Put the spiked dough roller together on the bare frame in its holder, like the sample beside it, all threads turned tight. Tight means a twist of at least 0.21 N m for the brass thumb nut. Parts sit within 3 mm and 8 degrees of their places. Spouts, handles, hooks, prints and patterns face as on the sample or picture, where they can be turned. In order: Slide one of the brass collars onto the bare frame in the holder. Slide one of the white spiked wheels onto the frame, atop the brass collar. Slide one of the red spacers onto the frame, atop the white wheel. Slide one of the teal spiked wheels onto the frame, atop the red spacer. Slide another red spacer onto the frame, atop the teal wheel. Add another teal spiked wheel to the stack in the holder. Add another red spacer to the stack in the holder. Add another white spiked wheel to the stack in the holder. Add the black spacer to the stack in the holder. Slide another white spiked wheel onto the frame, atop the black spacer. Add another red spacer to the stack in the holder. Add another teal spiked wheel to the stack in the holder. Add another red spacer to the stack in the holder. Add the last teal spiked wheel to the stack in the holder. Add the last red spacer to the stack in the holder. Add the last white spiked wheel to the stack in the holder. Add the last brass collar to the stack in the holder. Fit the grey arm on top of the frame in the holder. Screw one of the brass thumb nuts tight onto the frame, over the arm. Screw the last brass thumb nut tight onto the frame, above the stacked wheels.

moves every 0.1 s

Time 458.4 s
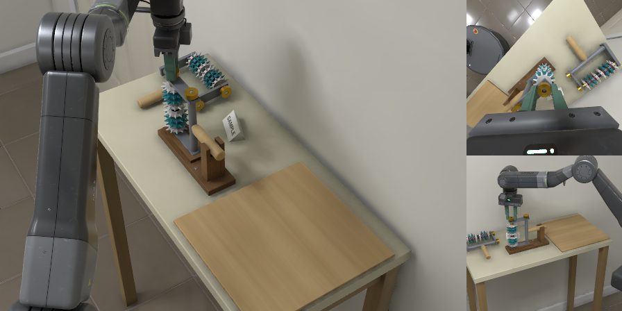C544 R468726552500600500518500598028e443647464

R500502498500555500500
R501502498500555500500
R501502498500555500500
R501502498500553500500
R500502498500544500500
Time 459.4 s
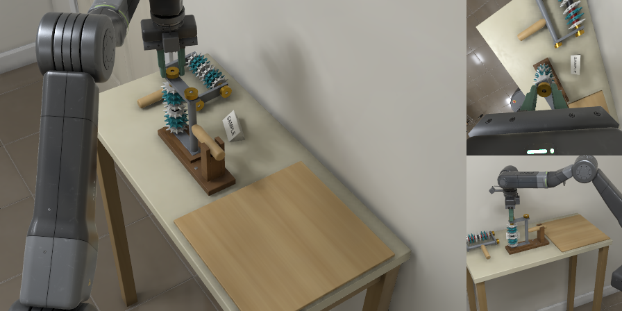C544 R468726552500600500598500517028e443647464

hold
hold
hold
R501498498500498500500
R501498498500489500500
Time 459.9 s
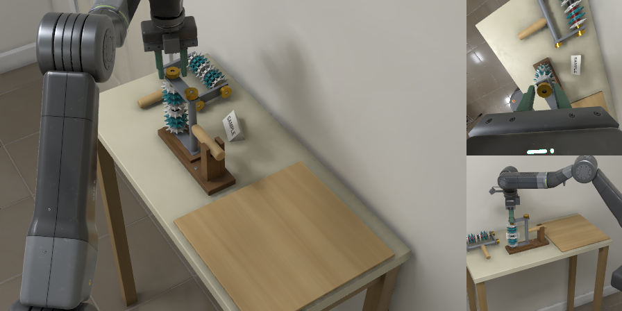C544 R468727551500600500598500521038e443647464

R500499499500477500500
R500499499500462500500
R500499498500451500500
R500499498500447500500
R500499499500446500500
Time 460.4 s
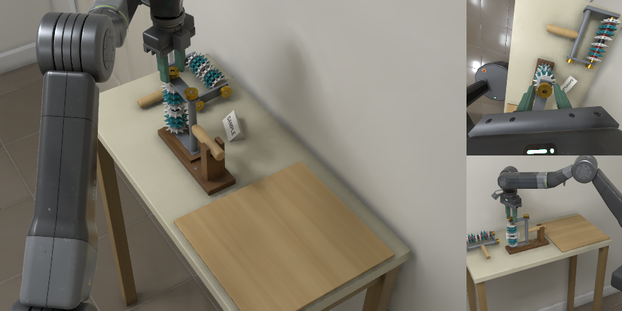C544 R468727551500600500552500585038e443647464

R500499499500445501500
R501499498500445501500
R501499498500446500500
R500499499500446500500
R499499499500445500500
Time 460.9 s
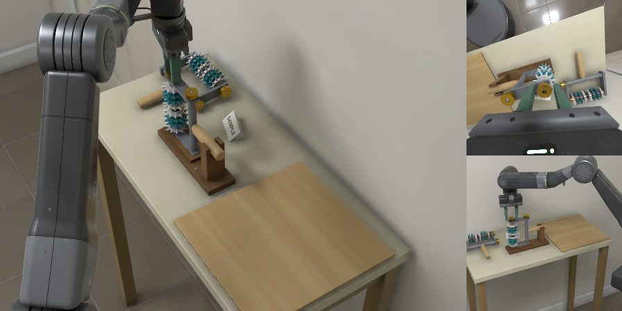C544 R468727552500600500454500589038e444647464

R500499498500445500500
R500499498500446500500
R500499499500446500500
R500499499500446500500
R501499498500445500500
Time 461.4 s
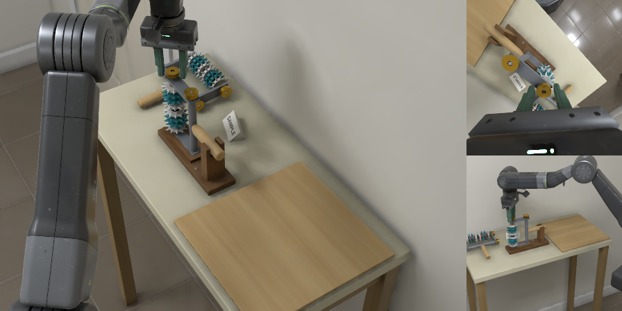C544 R468727552500600500400500507038e443647464

R501499498500445500500
R500499499500446500500
R500499499500446500500
R500499498500446500500
R500499498500446500500
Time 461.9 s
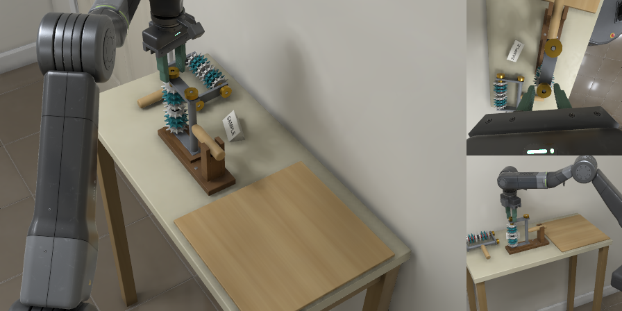C544 R468727551500600500443500418038e443647464

R500499499500445500500
R500499499500445501500
R501499498500446501500
R501499498501446500500
R500499499501445500500
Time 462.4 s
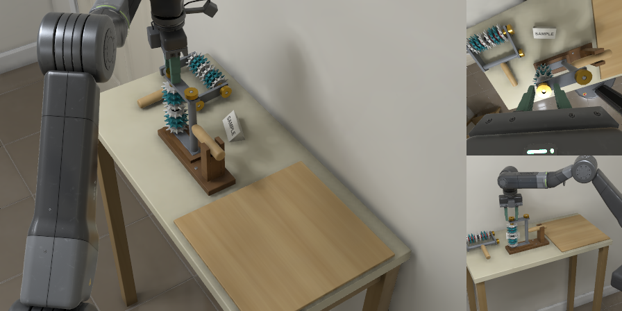C544 R468727551500600500541500409038e444647464

R499499499500445500500
R500499499500448500500
R500499498500457500500
R501499498500469500500
R500499498500483500500
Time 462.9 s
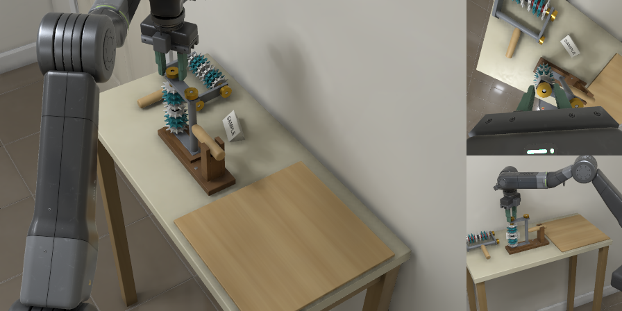C544 R468727552500600500593500464038e443647464

hold
hold
hold
R501499499501500500462
hold
hold
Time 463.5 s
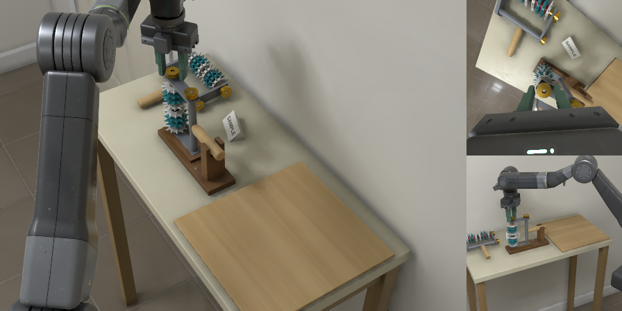C544 R468727552500600500594500466038e443647464

hold
hold
hold
R500499498500506500500
R500499498500517500500
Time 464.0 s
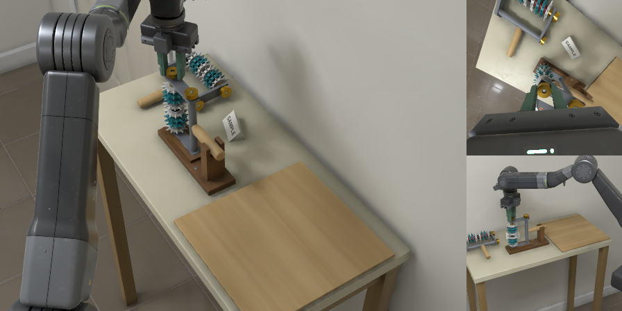C544 R468727552500600500593500462028e443647464

R500499498500531500500
R500499498500545500500
R500499498500552500500
R500499498500554500500
R500499499500554501500
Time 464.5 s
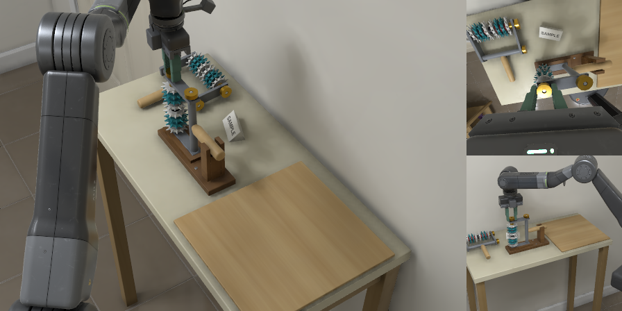C544 R468727552501600500536500407028e443647464

R500499499500554501500
R500499498500555500500
R500499498500555500500
R500499498500555500500
R501499499500555500500
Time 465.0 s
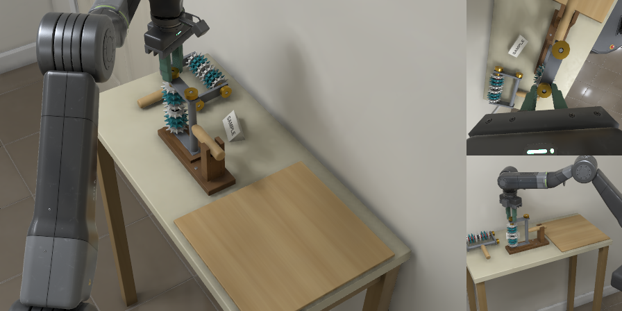C544 R468727552500600500439500421028e443647464

R500499499500554500500
R500499498500554500500
R500499498500555500500
R500499498500555500500
R500499498500554500500
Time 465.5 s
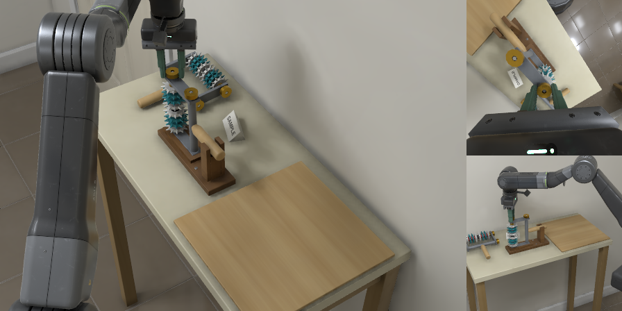C544 R468727552500600500401500512028e443647464

R500499498500554500500
R501499499500555500500
R501499499500555500500
R500499498500554500500
R500499498500554500500
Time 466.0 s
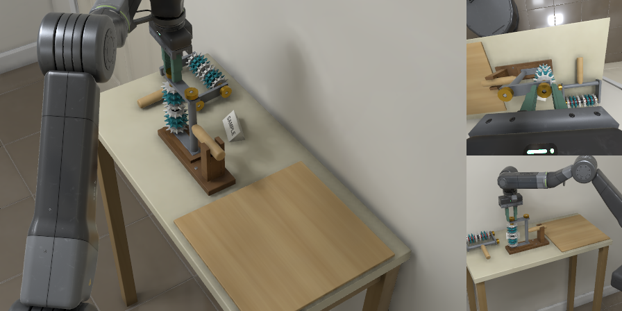C544 R468727552500600500458500591028e444647464

R500499498500555500500
R500499498500555500500
R500499498500554500500
R500499499500554500500
R500499499500555500500
